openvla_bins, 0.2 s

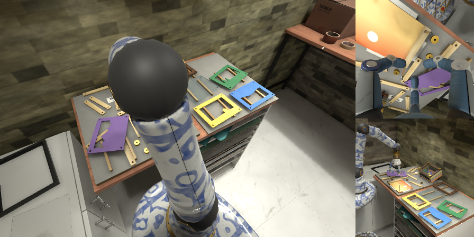R -134 20 702, 2 64 77, -86 40 -31, 40, tips 0 -28 133, 24 14 132, -24 14 132. Base. Camera 663, 0 -64 -77

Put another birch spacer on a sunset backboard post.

128 127 128 128 128 128 71 128 128 128 128 128 128 128 128 128 128 128 128
